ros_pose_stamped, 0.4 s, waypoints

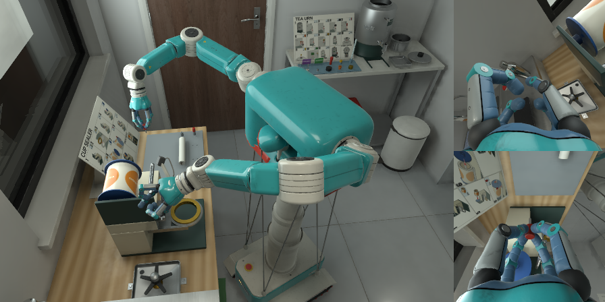R 454 -435 314, 13 29 -95, -37 90 22, 10, tips 0 -11 122, 12 0 122, 0 12 122, -11 0 123. L 605 45 429, 87 -26 -41, -31 -95 -5, 6, tips 0 0 123, 19 0 91, 0 -19 91, -19 0 91. Base. Camera 660 669 1190, -34 -63 -70, -87 49 -3
right_pose: {position: {x: 0.4536, y: -0.4346, z: 0.3145}, orientation: {x: -0.176, y: 0.971, z: 0.131, w: 0.091}}
right_gripper: {position: 0.0099}
right_thumb: {thumb_x: 0.0000, thumb_y: -0.0109, thumb_z: 0.1221}
right_index: {index_x: 0.0125, index_y: 0.0000, index_z: 0.1221}
right_middle: {middle_x: 0.0000, middle_y: 0.0124, middle_z: 0.1220}
right_ring: {ring_x: -0.0108, ring_y: 0.0000, ring_z: 0.1226}
left_pose: {position: {x: 0.6049, y: 0.0451, z: 0.4286}, orientation: {x: 0.828, y: -0.146, z: 0.538, w: 0.064}}
left_gripper: {position: 0.0062}
left_thumb: {thumb_x: 0.0000, thumb_y: 0.0003, thumb_z: 0.1231}
left_index: {index_x: 0.0193, index_y: 0.0000, index_z: 0.0908}
left_middle: {middle_x: 0.0000, middle_y: -0.0193, middle_z: 0.0912}
left_ring: {ring_x: -0.0193, ring_y: 0.0000, ring_z: 0.0908}
base: {forward: 0.0000, left: 0.0000, turn_left: 0.000}

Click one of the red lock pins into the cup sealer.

right_pose: {position: {x: 0.5564, y: -0.3280, z: 0.3714}, orientation: {x: -0.177, y: 0.974, z: 0.117, w: 0.083}}
right_gripper: {position: 0.0000}
right_thumb: {thumb_x: 0.0000, thumb_y: 0.0090, thumb_z: 0.1092}
right_index: {index_x: -0.0161, index_y: 0.0000, index_z: 0.1010}
right_middle: {middle_x: 0.0000, middle_y: -0.0159, middle_z: 0.1008}
right_ring: {ring_x: 0.0180, ring_y: 0.0000, ring_z: 0.1008}
left_pose: {position: {x: 0.6051, y: 0.0453, z: 0.4283}, orientation: {x: 0.828, y: -0.146, z: 0.538, w: 0.064}}
left_gripper: {position: 0.0064}
left_thumb: {thumb_x: 0.0000, thumb_y: 0.0000, thumb_z: 0.1229}
left_index: {index_x: 0.0194, index_y: 0.0000, index_z: 0.0907}
left_middle: {middle_x: 0.0000, middle_y: -0.0192, middle_z: 0.0910}
left_ring: {ring_x: -0.0194, ring_y: 0.0000, ring_z: 0.0907}
